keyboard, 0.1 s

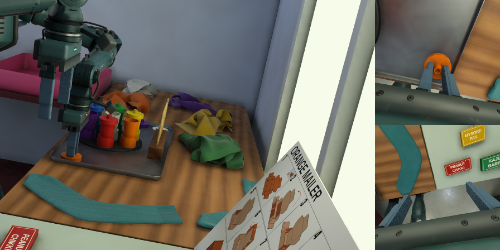R -200 259 909, 0 100 0, -4 0 -100, 110. L -223 485 1283, -1 100 1, -2 1 -100, 19. Base. Camera 1292, 5 27 96, 98 -18 0

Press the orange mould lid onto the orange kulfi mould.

L> x19
